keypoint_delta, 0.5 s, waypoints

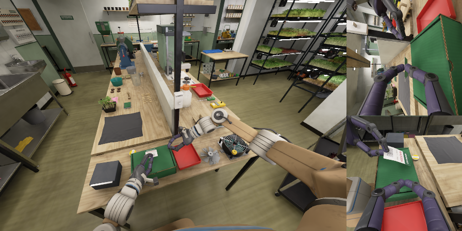R -19 543 375, -79 61 -9, -12 -1 99, 0, tips 0 -6 146, 0 7 147. L -109 532 301, 24 33 91, 11 93 -36, 0, tips 0 7 145, 0 -5 146. Base. Camera 1571, 0 65 76, 100 0 0

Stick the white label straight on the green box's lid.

R491501499501501501501501501t500504499i500494498 L500505505499511493498512496t500491496i500515492 B500500500
